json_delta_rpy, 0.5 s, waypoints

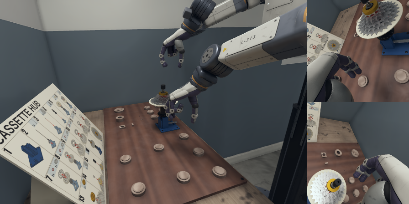R 499 12 1129, 1 -1 -100, 92 -38 2, 51, tips 15 14 125, 24 80 125, 7 80 125, -10 41 66, -22 39 59. L 462 178 963, 0 0 -100, -91 42 0, 61, tips 15 -8 124, 24 -85 125, 6 -85 125, -10 -40 66, -21 -39 60. Base. Camera 488 693 1210, 13 -93 -34, -99 -13 -5

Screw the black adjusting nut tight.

{"done": true}
